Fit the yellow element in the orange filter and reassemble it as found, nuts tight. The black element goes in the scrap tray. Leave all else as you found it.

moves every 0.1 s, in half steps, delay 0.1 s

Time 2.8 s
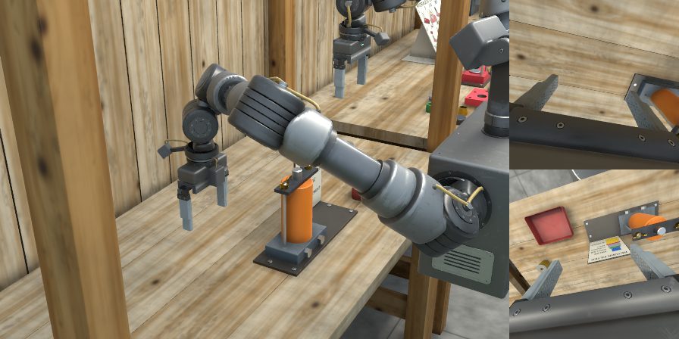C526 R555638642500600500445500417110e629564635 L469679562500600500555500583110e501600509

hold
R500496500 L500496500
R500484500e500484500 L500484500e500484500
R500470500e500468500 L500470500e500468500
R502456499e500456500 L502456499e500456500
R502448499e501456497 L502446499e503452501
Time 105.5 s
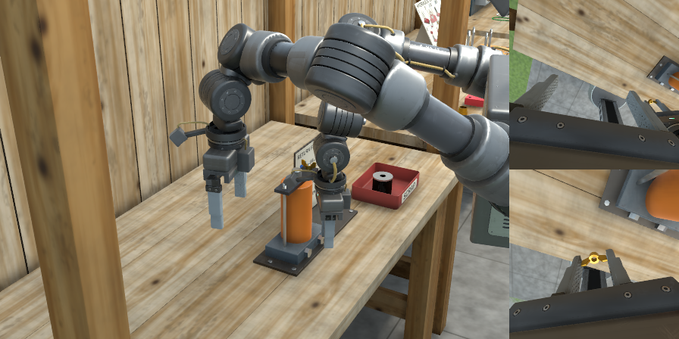C526 R534695573499600500490500599039e555595624 L484649514500600500532500595110e529571471

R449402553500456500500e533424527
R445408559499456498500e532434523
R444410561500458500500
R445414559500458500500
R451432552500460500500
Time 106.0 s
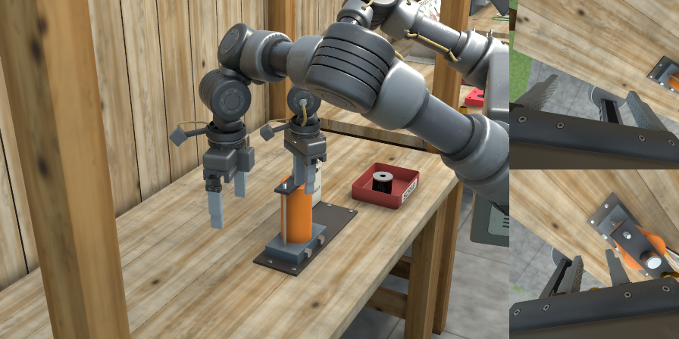C526 R520670587500600500452500588037e564577630 L484649514500600500532500595110e529571471

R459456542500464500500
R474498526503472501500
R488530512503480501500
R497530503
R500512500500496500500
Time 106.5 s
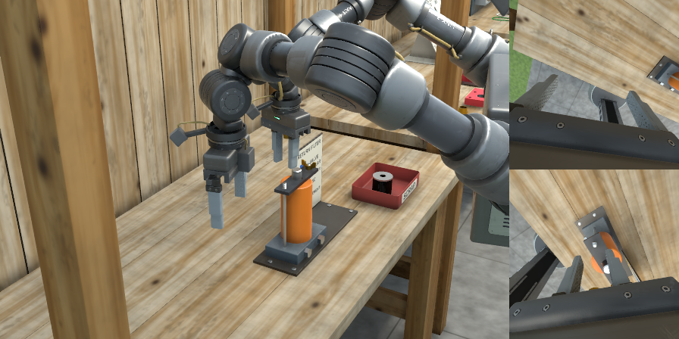C526 R513666595500600500431500573037e564577629 L484649514500600500532500595110e529571471

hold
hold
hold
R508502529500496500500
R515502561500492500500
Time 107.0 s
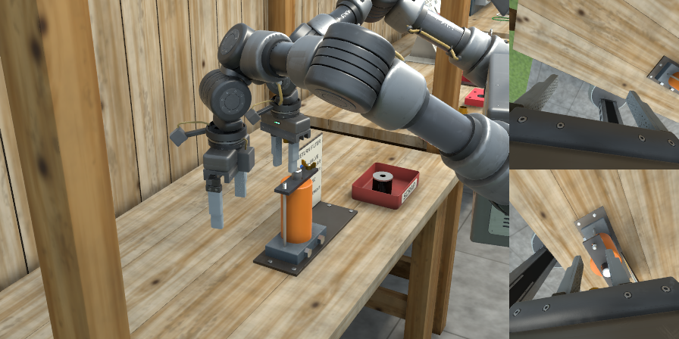C526 R513667595500600500430500572037e564576630 L484649514500600500532500595110e529571471

R520502587498486501500
R526502600500484500500
R530502609500484500500
R528502605500484500500e534500583
R526502600500484500500e532508580
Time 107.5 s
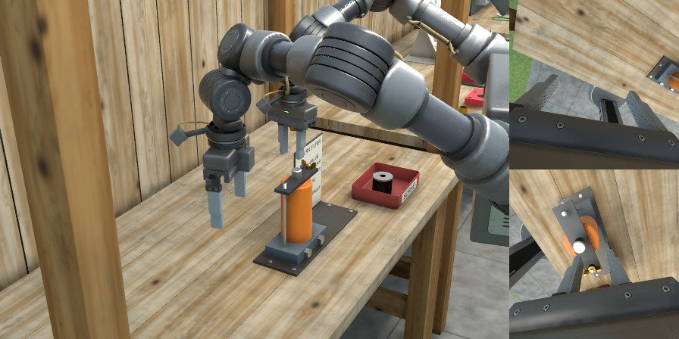C526 R519668620499600500422500563037e572574651 L484649514500600500532500595110e529571471

R523508593501484497500e528518575
R518526571502488499500e516528558
R512548549502492499500e503542547
R506568524e488556533
R501574506
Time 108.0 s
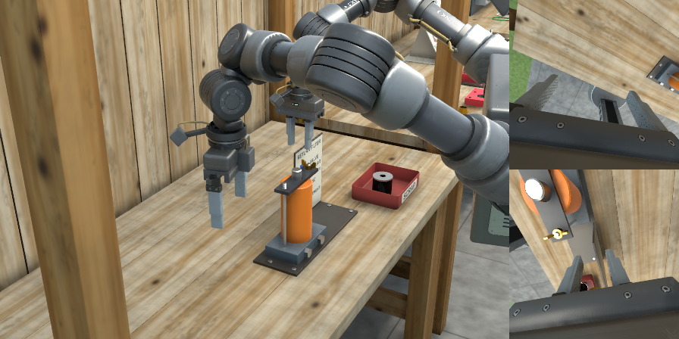C526 R524675638500600500416500554037e575583666 L484649514500600500532500595110e529571471

R500572500500500500500
R499558498
R500542500
R502528499
R502514499
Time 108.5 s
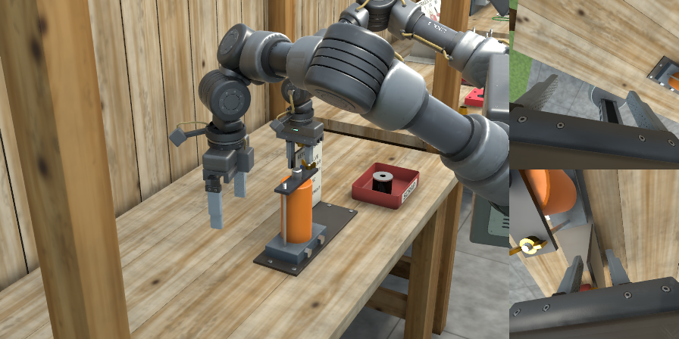C526 R524691639500600500415500553037e571593668 L484649514500600500532500595110e529571471

hold
hold
R500500500
R500496500
hold
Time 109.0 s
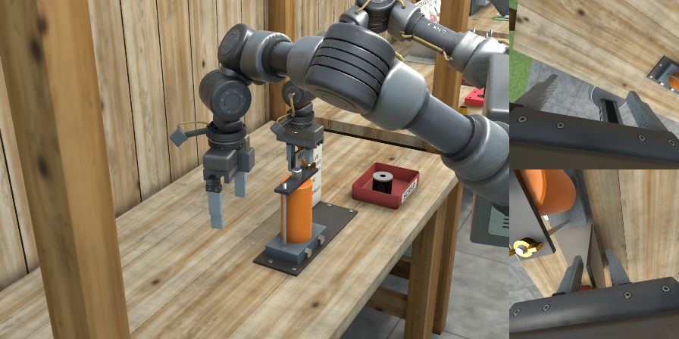C526 R524691639500600500415500553037e571593668 L484649514500600500532500595110e529571471

R500496500
R500502500
R498506501
R500506500
hold
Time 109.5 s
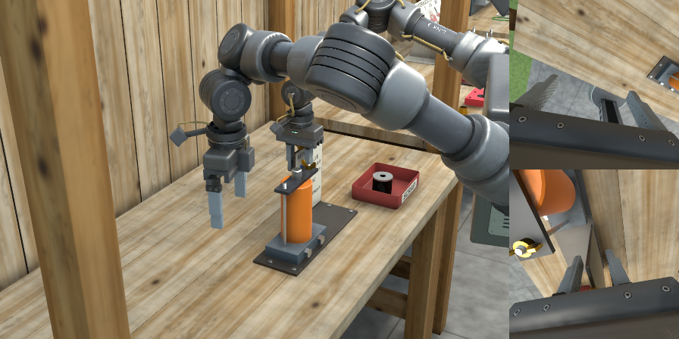C526 R524691639500600500415500553037e571593667 L484649514500600500532500595110e529571471

hold
R500504500500500500510
R500504500500500500508
hold
hold
R501500502
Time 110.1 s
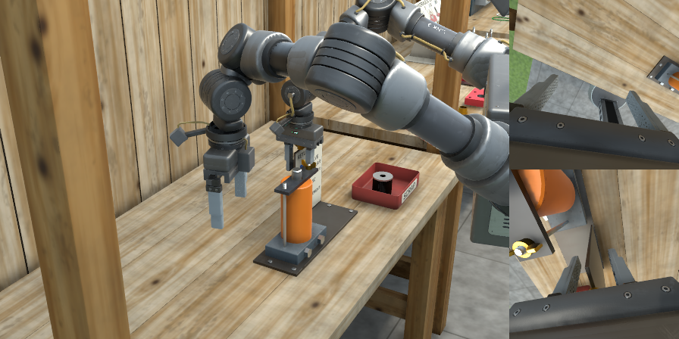C526 R524691639500600500415500553045e571593667 L484649514500600500532500595110e529571471

R501494502
R503480501
R503466501
R503454503
R503448503
R502448504
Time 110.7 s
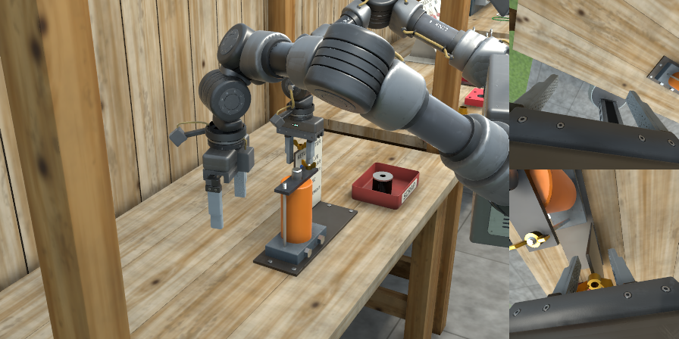C526 R524683639500600500415500553045e574587668 L484649514500600500532500595110e529571471

R502454504
R501464502
R503476501
R501486502
hold
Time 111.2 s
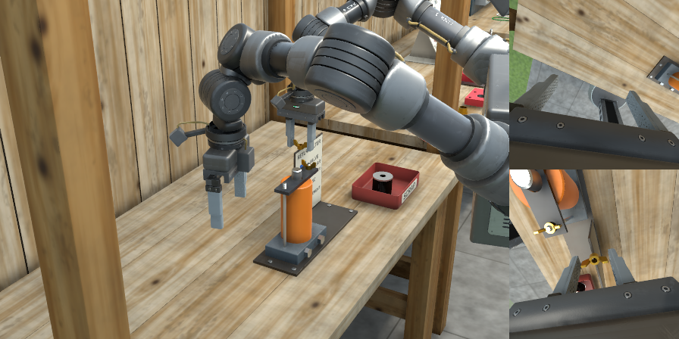C526 R525674640500600500415500553045e577582667 L484649514500600500532500595110e529571471

hold
hold
R502500499500500500484
hold
R500500500
hold
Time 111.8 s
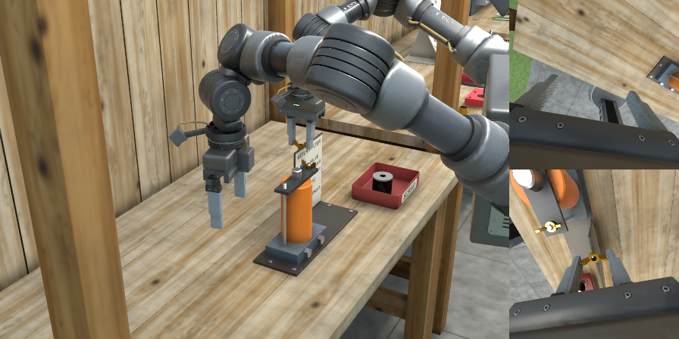C526 R525673640500600500415500553039e577582667 L484649514500600500532500595110e529571471

R500488500
R501466497
R498454486
R492456466
R486468443
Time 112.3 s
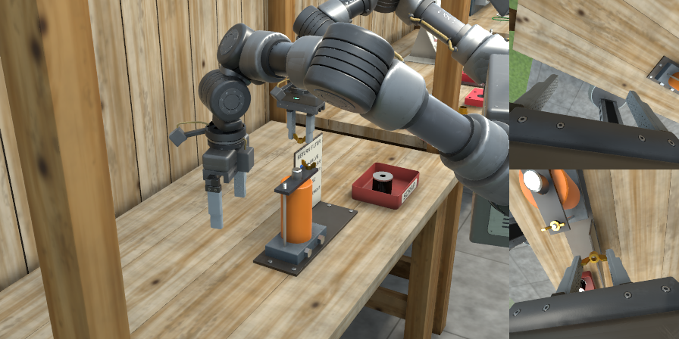C526 R524667638500600500416500554039e578578664 L484649514500600500532500595110e529571471

R478478420
R475486402e466488426
R472486390
R471486388
R474486394
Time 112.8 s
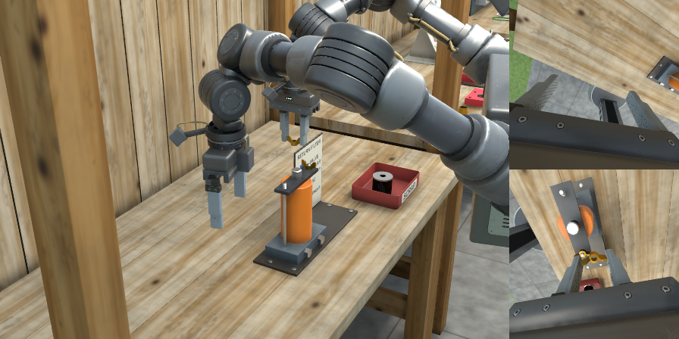C526 R518661615500600500416500554039e569575645 L484649514500600500532500595110e529571471

R477494407
R482508427
R488526453
R495538478
R499536494
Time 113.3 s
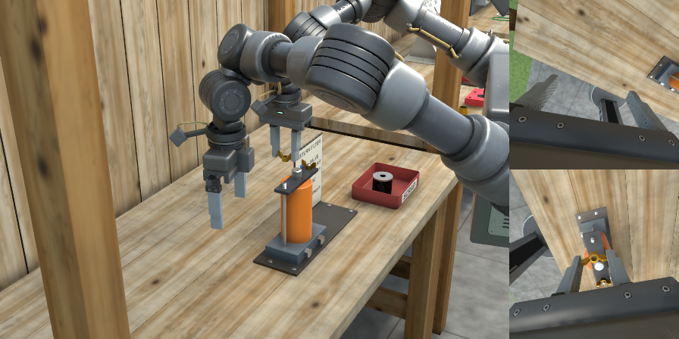C526 R513663595500600500416500554039e563579631 L484649514500600500532500595110e529571471

R500518500
hold
hold
hold
hold
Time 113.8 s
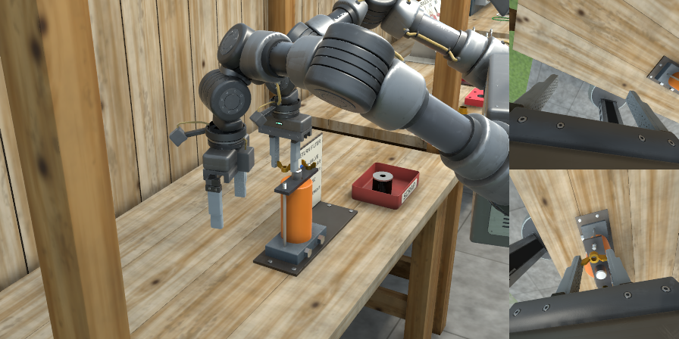C526 R513667595500600500416500553039e562581631 L484649514500600500532500595110e529571471

R499518503
R499534503
R501538502
R501530502
R501522502
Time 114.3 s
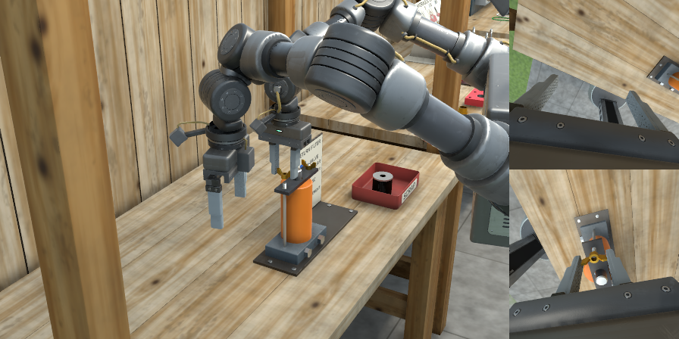C526 R513673595500600500415500553039e560585632 L484649514500600500532500595110e529571471

R500516500
hold
hold
R500500500
hold
hold
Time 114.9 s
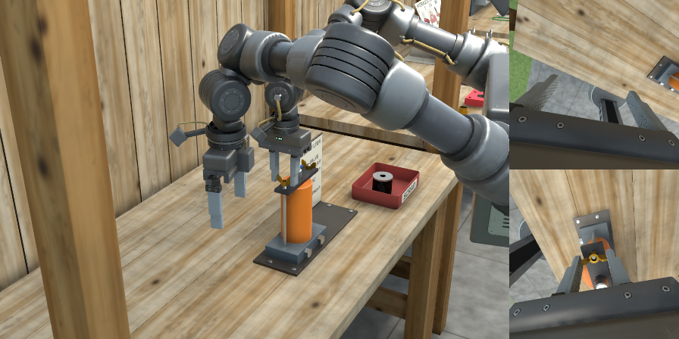C526 R513676595500600500415500553039e559586633 L484649514500600500532500595110e529571471

R501506502
R501512502500506500500
R500510500500546500500
R501506502500588500500
R501506502500608500500
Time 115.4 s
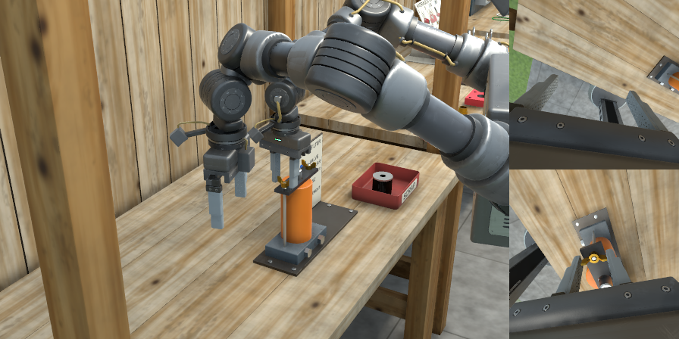C526 R513677595499600500436500577039e558589634 L484649514500600500532500595110e529571471

R501504502499606498515e497510503
R501504502499568498500
R501504502500526500500
hold
R497500499
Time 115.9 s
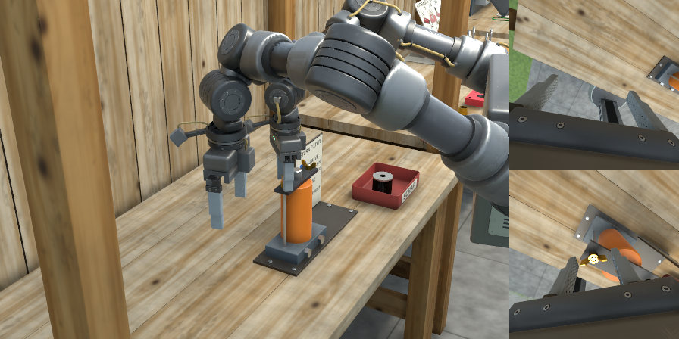C526 R513678595500600500481500598054e558591635 L484649514500600500532500595110e529571471

R486494493
R476490484
R481492480
R498498479
R525500493500496500500
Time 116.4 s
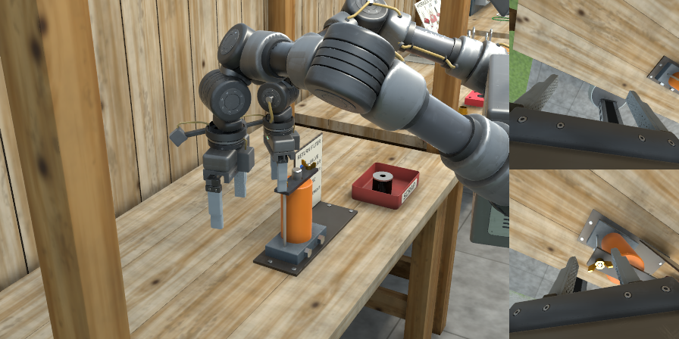C526 R509676592500600500481500598054e557591629 L484649514500600500532500595110e529571471

R548500505500490500500
R560500498500486500500e512482534
R556500483500486500500
R527498462500486500500
R496500451500486500500
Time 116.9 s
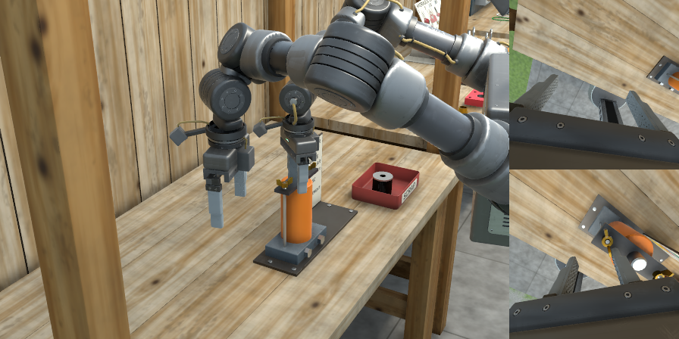C526 R520677589499600500470500595054e559588633 L485649514500600500532500595110e529571471

R475500458500486500500
R466500476499486498500
R458498499498486501500
R456500519498486501500
R477500538500486500500
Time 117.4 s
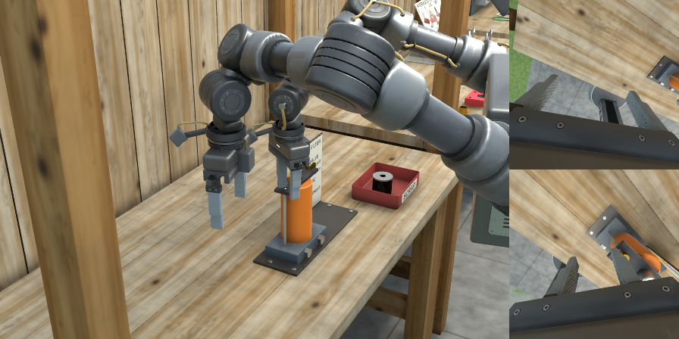C526 R512677584500600500458500591053e557589625 L484649514500600500532500595110e529571471

R501502552501486502500
R521500548501486502500
R537500536500486500500
R552500515500486500500
R557500495500486500500
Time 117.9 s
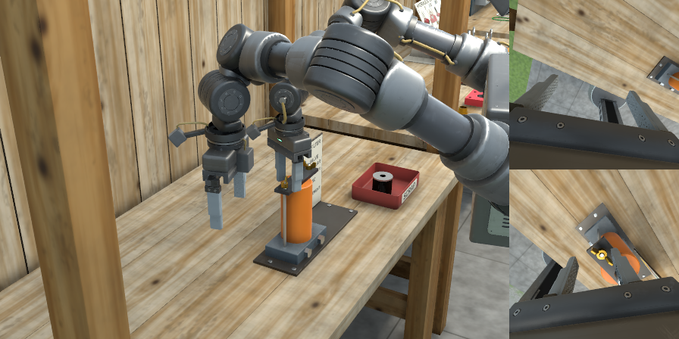C526 R518677593499600500447500585054e560587636 L484649514500600500532500595110e529571471

R537500469502486499500
R511500454502486499500
R488500453500486500500
R474498465499486498500
R461498486499486498500
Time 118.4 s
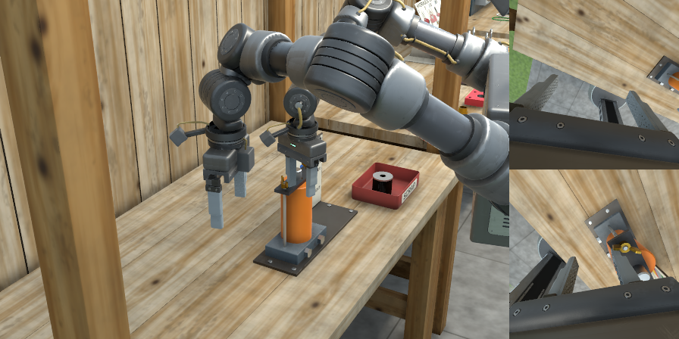C526 R520677585500600500437500577054e559586629 L484649514500600500532500595110e529571471

R454500505498486501500
R467502530499486503500
R486500549501486502500
R508500553500486500500
R525500544500488500500e515484544
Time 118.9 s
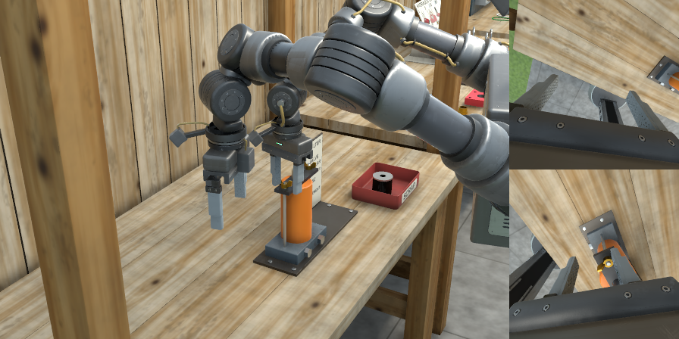C526 R514677591500600500427500568053e559586631 L484649514500600500532500595110e529571471

R544500531500488500500e518480542
R553500512500486500500
R544500481500486500500
R526500458500486500500
R504500453500486500500
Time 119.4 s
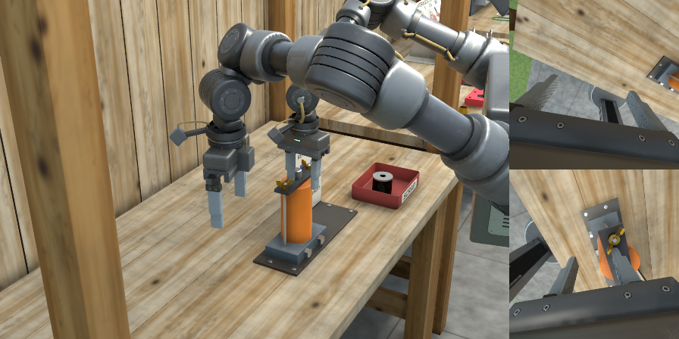C526 R524677592499600500419500559054e562583636 L484649514500600500532500595110e529571471

R487500460500486500500
R467500473500486500500
R454500489500486500500
R458500518500486500500
R473500542500486500500
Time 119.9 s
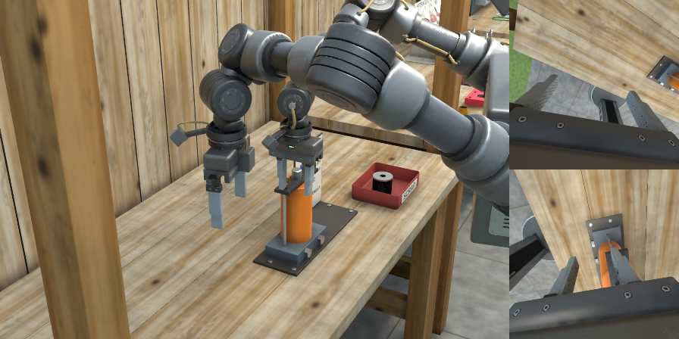C526 R516677587500600500412500548053e560584628 L484649514500600500532500595110e529571471

R493500553500486500500
R511502550500486500500
R533500542501486502500
R549500527500486500500
R549500496500488500500
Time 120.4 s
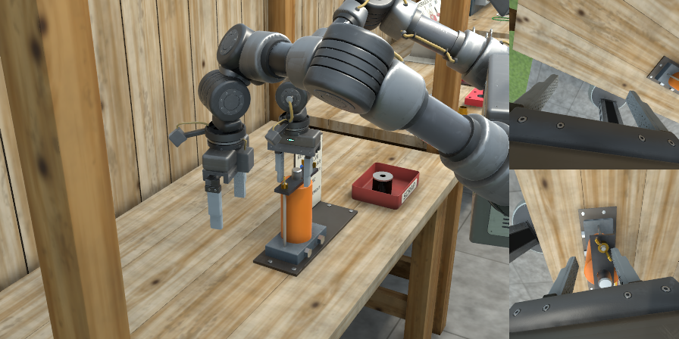C526 R521678598500600500407500536054e563582638 L484649514500600500532500595110e529571471

R537500469500488500500
R518500455500486500500
R497498458500486500500
R473498462
R455500472499496498500
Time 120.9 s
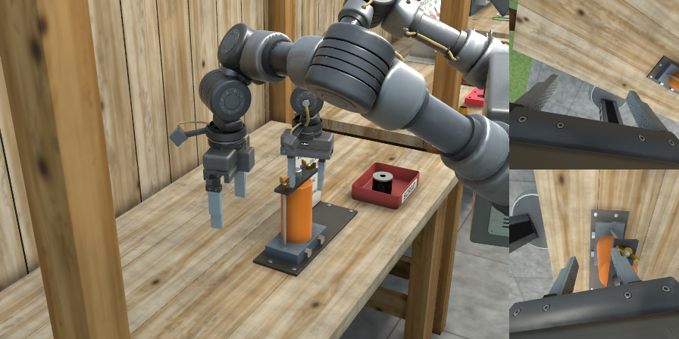C526 R523677589499600500404499527053e562582632 L484649514500600500532500595110e529571471

R453502503
R461500530
R465500530
R469502520
R483504516
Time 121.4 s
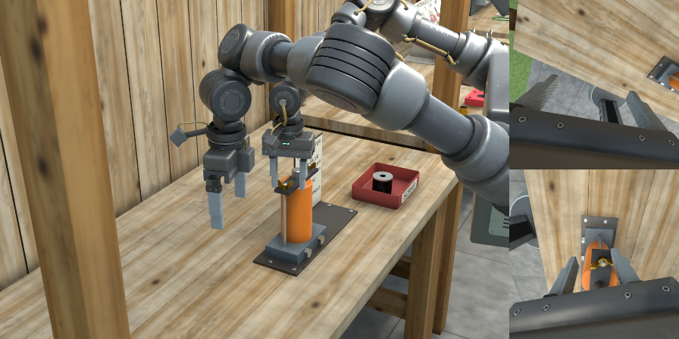C526 R513678592500600500403500526053e560584629 L484649514500600500532500595110e529571471

R494506522
R502504519
hold
hold
R499500498501500502476
